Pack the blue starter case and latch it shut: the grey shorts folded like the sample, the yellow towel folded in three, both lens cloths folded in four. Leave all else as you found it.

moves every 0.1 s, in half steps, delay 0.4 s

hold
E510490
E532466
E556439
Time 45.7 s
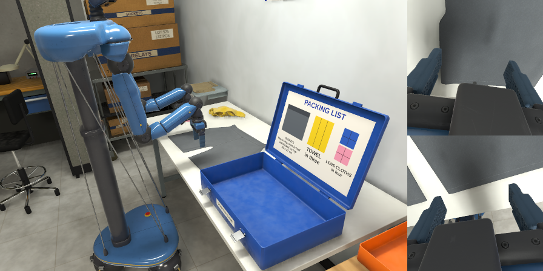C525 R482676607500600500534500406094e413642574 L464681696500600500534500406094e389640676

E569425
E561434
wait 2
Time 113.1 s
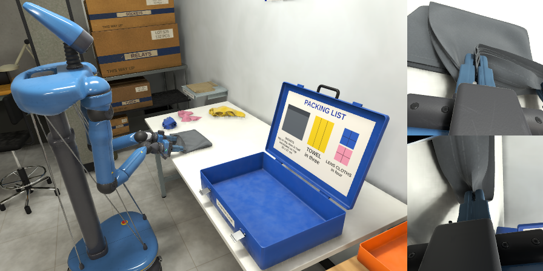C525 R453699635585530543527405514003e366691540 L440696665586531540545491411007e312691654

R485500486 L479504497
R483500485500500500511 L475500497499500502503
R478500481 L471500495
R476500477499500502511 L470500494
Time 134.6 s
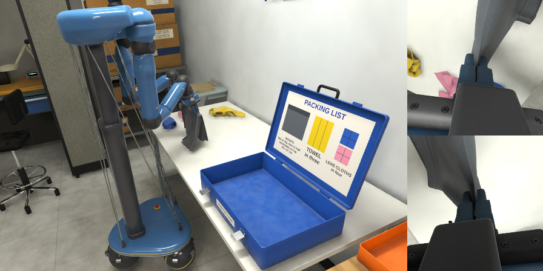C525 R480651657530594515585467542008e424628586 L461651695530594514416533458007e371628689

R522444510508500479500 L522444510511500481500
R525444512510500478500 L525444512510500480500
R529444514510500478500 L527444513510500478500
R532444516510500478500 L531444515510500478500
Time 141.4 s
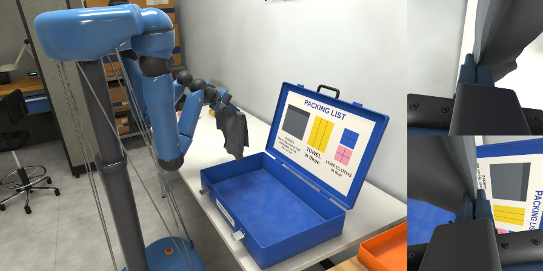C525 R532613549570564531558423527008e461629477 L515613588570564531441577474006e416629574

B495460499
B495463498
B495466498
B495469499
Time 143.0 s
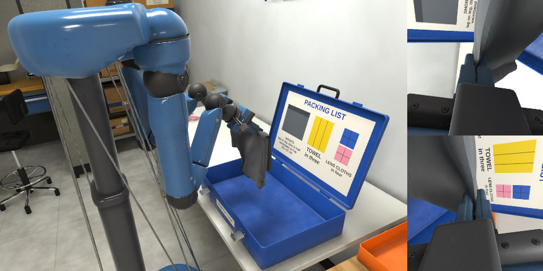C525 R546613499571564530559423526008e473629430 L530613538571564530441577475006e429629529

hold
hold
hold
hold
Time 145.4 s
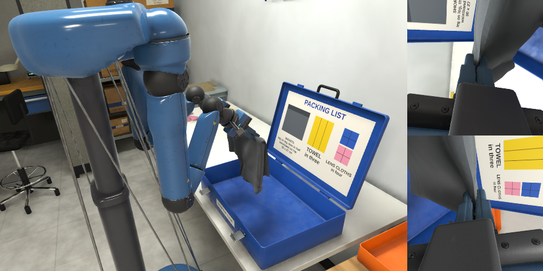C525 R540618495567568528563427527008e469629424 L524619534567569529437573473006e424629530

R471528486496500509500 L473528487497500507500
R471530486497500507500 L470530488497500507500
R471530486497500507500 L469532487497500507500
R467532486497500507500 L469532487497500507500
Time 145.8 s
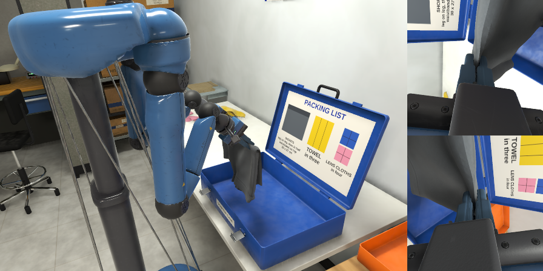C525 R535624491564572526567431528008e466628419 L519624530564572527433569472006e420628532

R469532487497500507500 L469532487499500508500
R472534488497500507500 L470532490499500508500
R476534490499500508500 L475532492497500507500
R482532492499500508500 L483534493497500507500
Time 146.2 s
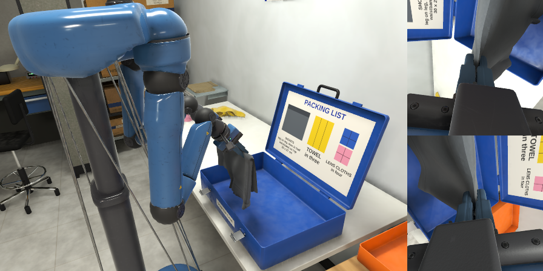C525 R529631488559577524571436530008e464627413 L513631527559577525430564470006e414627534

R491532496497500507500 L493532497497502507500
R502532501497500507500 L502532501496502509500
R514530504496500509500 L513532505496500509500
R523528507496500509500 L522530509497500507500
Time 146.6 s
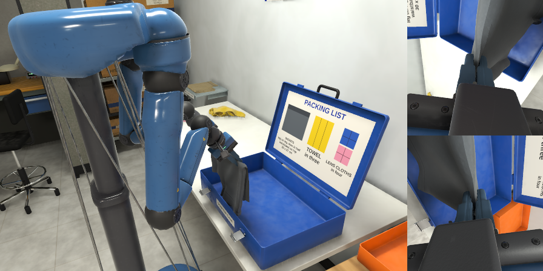C525 R523639486555580523574441531008e462625406 L507639525555580523426560469006e408626538

R530528512496502509500 L528528512496500509500
R530530512496502509500 L529528514496500509500
R528528512497500507500 L529528514497500507500
R527528509497500507500 L526528511497500507500
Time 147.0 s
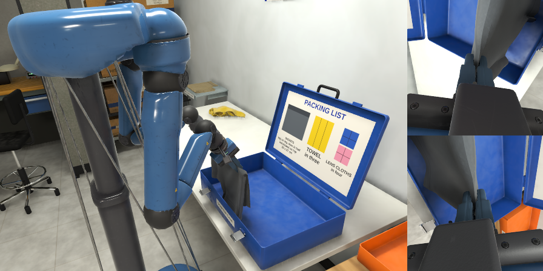C525 R525647486549585521578447533008e461625409 L509647526549585520422553467006e409626535

R525528508497500507500 L524528510497500507500
R524526510497500507500 L524526510499500508500
R526526511497500507500 L524526510499500508500
R527526509497500507500 L526526511497500507500
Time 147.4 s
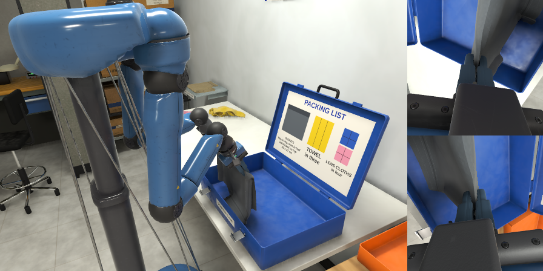C525 R532654489543588518582453534008e463627416 L516654529544588518419547466006e415628532

R526526511497500507500 L526526511497500507500
R526526511497500507500 L526526511497500507500
R526526511497500507500 L526526511497500507500
R527524509498500506500 L526526511498500506500
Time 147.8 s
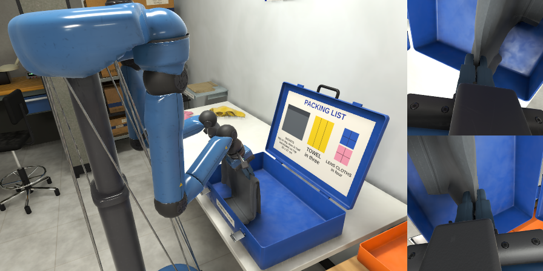C525 R537660491538591516584459535008e466628422 L521660531538591516416542465006e422628530

R526524511498500506500 L526526511498500506500
R526526511498500506500 L526524511498500506500
R526526511498500506500 L526524511498500506500
R527526509498500506500 L528524512497500507500
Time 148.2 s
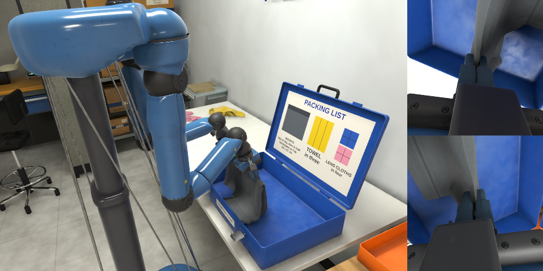C525 R543666494533593514586464536008e471629428 L527666533534593514414536464006e430629529

R528524510498500506500 L528524512497500507500
R528524512497500507500 L526524511500500506500
R526524511497500507500 L525524513500500506500
R526524511498500506500 L527524513498500506500
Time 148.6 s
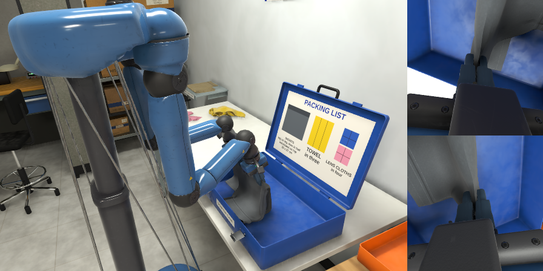C525 R549672496529595512587468537008e476629434 L533672536529595512412531463006e437628529

R526524511498500506500 L526526511498500506500
R527524509498502506500 L526524511498500506500
R527524509498502506500 L528524512498500506500
R528524512498500506500 L528524512497498507500
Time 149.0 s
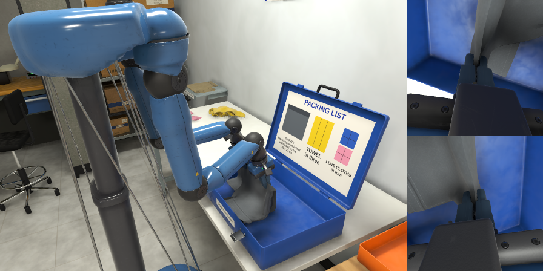C525 R556678499524596510589474538008e483628439 L540678539524596510411526463006e446627530

R528524512498500506500 L526524511498500506500
R528524512498500506500 L526524511498500506500
R527524509498500506500 L526524511498500506500
R527524509498500506500 L528524512498500506500
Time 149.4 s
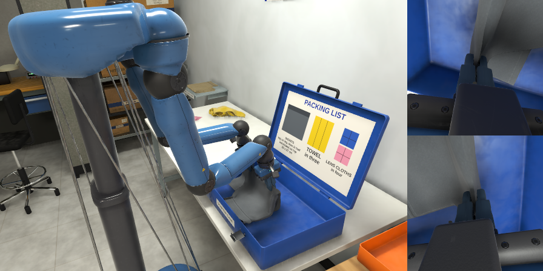C525 R561683501521597509590478537008e487627443 L545683541520598508410522462006e452626530

R526524511498500506500 L528524512498500506500
R528524512498500506504 L528524512498500506500
R528524510498500506500 L526524511498500506500
R528524512498500506500 L528524512498500506500
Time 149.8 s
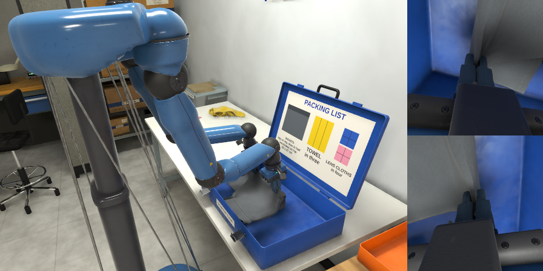C525 R568689504516599507591483538008e497623450 L552689544515599506409517462006e464622532

R528524512498500506500 L528524512498500506500
R526522511498500506500 L528522512498500506500
R524520510498500506500 L524520510498500504500
R521518507498500504500 L520518508498500504500
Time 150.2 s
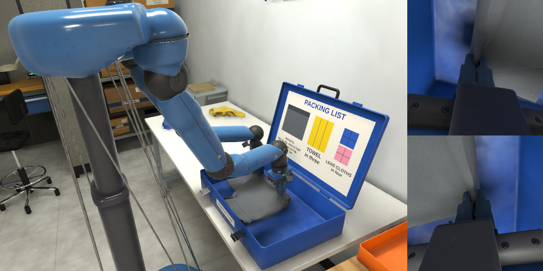C525 R573695506512599505591487538008e504620454 L557695546512599505409513462006e472619534

R516512504499500502500 L515512506
R507506503497500501500 L509506504
R502502501
R500500500500500500500
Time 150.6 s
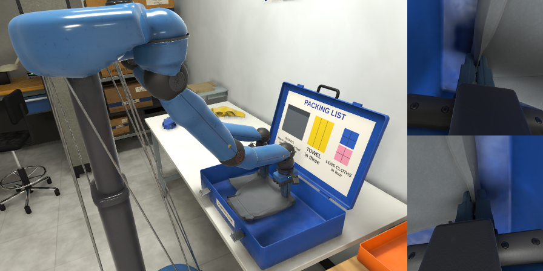C525 R579700509507600503592492538008e516610463 L563700548507600503408508461006e487608537

hold
hold
R501502498500500500508 L502500501
R503504499500500500515 L502502501502500501516
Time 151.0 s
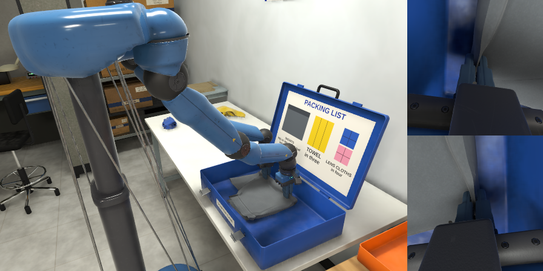C525 R581701510507600503592493539008e519608465 L565701549507600502408508461006e490605537

R504502500501500498500 L504500500503500499500
R508498501502500494522 L508498501502500496524
R514490504504500491500 L516490504504500491500
R520478508505500487500 L520478508506500485500
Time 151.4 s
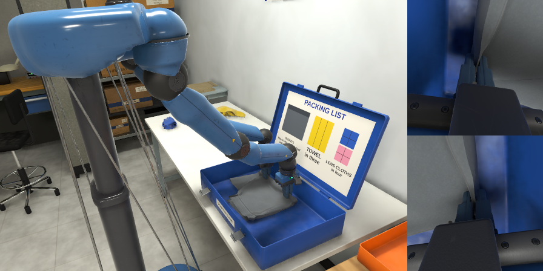C525 R581701509507600503592493539008e519608465 L565701549507600503408508461006e490605538

R517468507506500485500 L515468506506500485500
R509460504505500487500 L509460504505500489500
R498454499504500491500 L498454499503500493500
R490448498 L491448496502500494500
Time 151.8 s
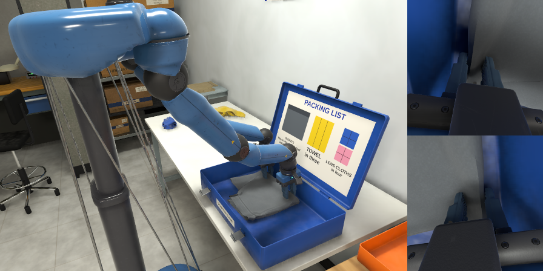C525 R584699510513599506591485538030e517610463 L568699550514599506409515462030e488608537

R483450495502500496500 L486448492502500496500
R482450492502500496500 L482452490502500496500
R478456491502500496500 L478456491502500496500
R478458491502500496503 L475458492
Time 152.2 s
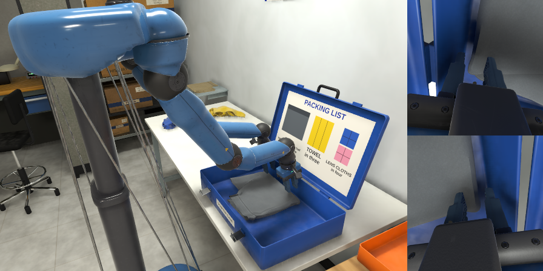C525 R584689511520598509590478538030e510616458 L568689550520598509410522462030e479614535

R472462488 L473460491501500498500
R470464488501500498500 L470464488502500496503
R467466486 L467466486502500496500
R462466486500500496500 L463466485
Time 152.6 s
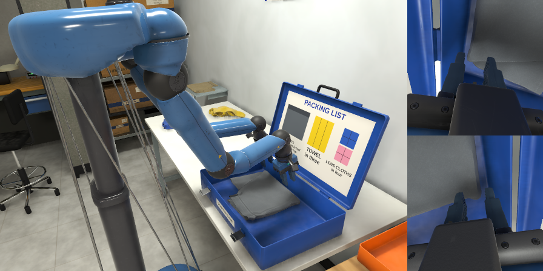C525 R580680509523597510589475537030e504619454 L564680548523597510411525463030e472618534

R459468485 L459468483501500498500
R458470482501500498500 L458470482502500496500
R459476483501500498500 L459476483
R463482485501500498503 L463480485501500498500
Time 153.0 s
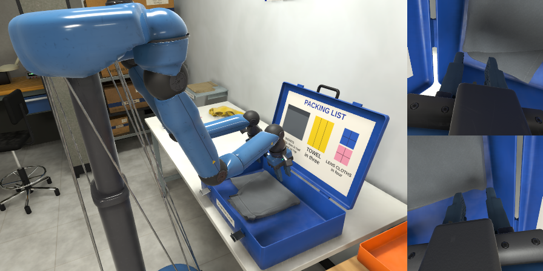C525 R572671506526596511588472537033e496624449 L556671545525596511411527463033e462623532

R474488489501500498500 L474488489
R485492494 L485494494
R493498497 L494496498
hold
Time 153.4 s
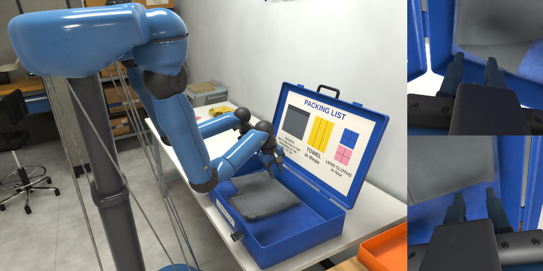C525 R564666502528595511588470537033e490626445 L548665542527596511412530463033e455625531

L500500500
hold
R500498500
hold
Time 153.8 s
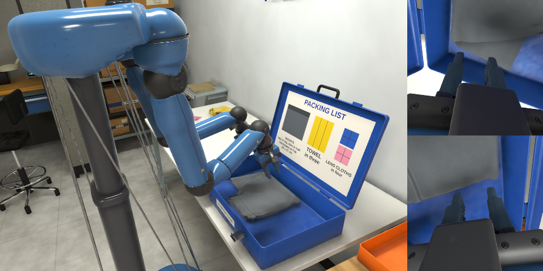C525 R561664501528595512588469537036e487627442 L545664541528595512412530463033e451626530

hold
hold
B500501500
L500500500 B500505500
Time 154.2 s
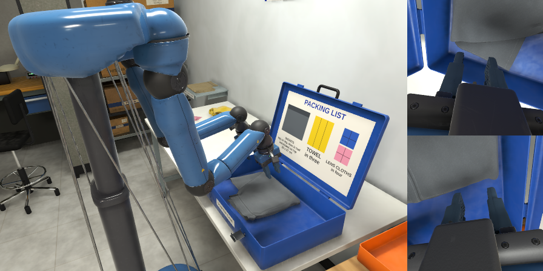C525 R561664501528595512588470537036e487627442 L545664540527595512412530463033e452626530

B501510500
B502516500
B503522500
B503527500
B504532499
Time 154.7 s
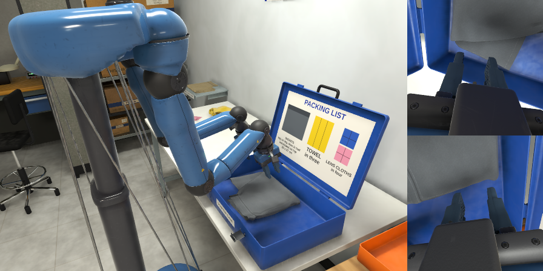C525 R561664502528595512588470537036e486627443 L545664541527595512412530463033e451626531

B504537499
B505541500
B505545500
B505549499
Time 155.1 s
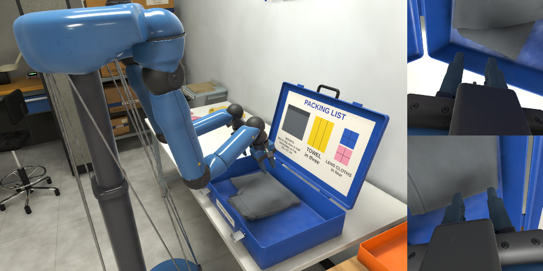C525 R557664514528595512588470537036e483627456 L542664554527595512412530463033e448626543

B506553499
B507556500
B507559500
R499500502 B506562499
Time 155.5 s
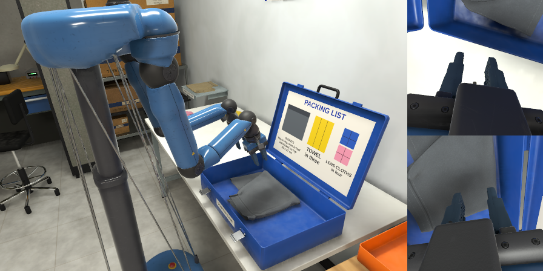C525 R552664533528595512588470537036e477627475 L536664572527595512412530464033e442626562

B507564499
B507565500
B507565500
B508567499
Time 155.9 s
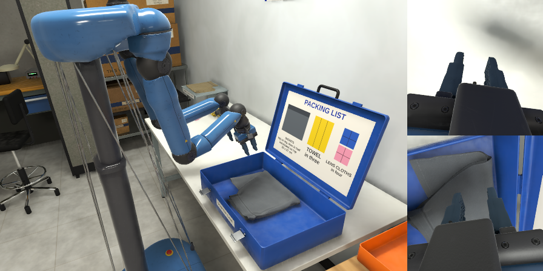C525 R544664558528595511588470537036e469627500 L529664597527595512412530464033e434626587

B508567499
B507567499
B507566499
B508565500
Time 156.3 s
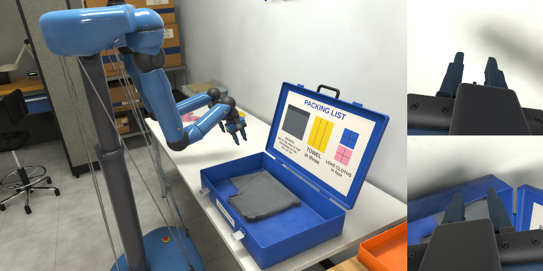C525 R537664583528595511588470536036e463627521 L521664622528595511412530464033e428626608

B507563500
B507560499
B507558499
B506556500
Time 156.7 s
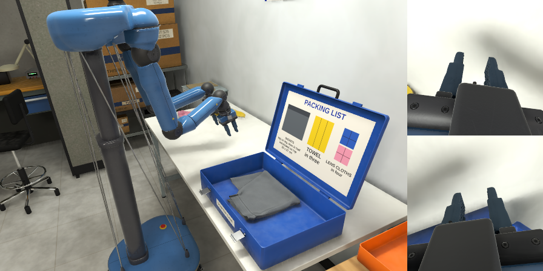C525 R527664615528595511588470536036e452627556 L512664654528595511412530464033e418626644

B505552500
B505548499
B505545499
B505540500
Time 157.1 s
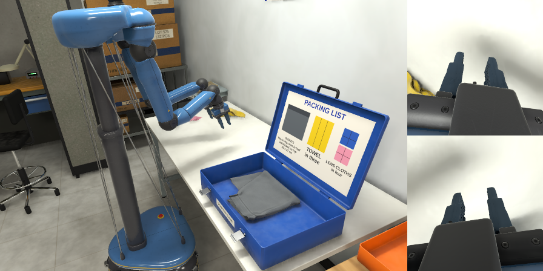C525 R521664637528595511588470536036e447627576 L506664676528595511412530464033e412626663

B504535500
B504531500
B503526500
B502520500
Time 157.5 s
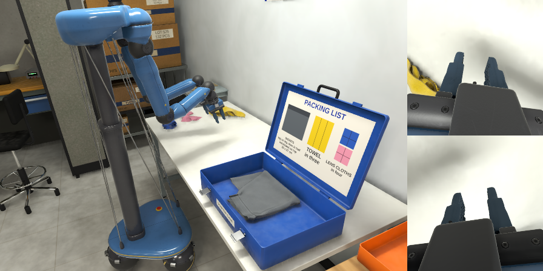C525 R515664657528595511588470536036e440627597 L499664696528595511412530464033e406626685

B501515500
B501509500
hold
hold
